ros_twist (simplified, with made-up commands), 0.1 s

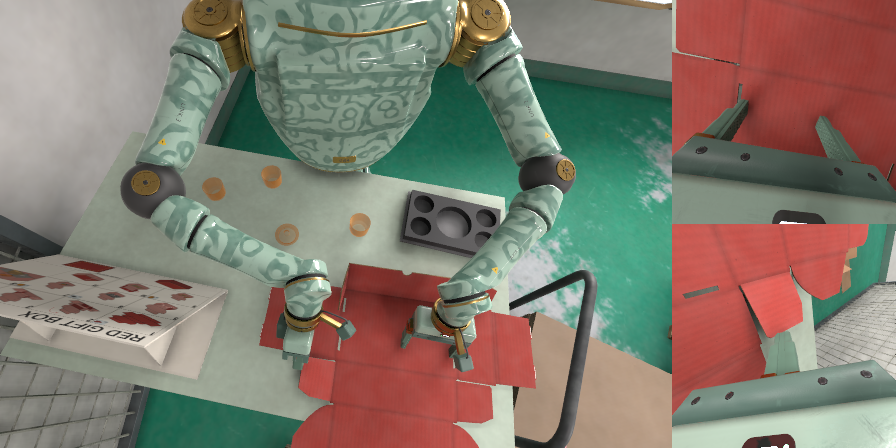R 620 -133 46, 55 -13 -82, 80 -19 57, 0. L 609 147 17, 30 -8 -95, -26 -97 0, 95. Base. Camera 660 -86 771, -43 7 -90, 8 100 4

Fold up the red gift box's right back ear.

right_twist: {linear: {x: 0.000, y: 0.000, z: 0.000}, angular: {x: 0.00, y: 0.00, z: 0.00}}
right_gripper: {position: 0.000}
left_twist: {linear: {x: 0.000, y: 0.000, z: 0.000}, angular: {x: 0.00, y: 0.00, z: 0.00}}
left_gripper: {position: 0.095}
cmd_vel: {linear: {x: 0.000, y: 0.000}, angular: {z: 0.00}}
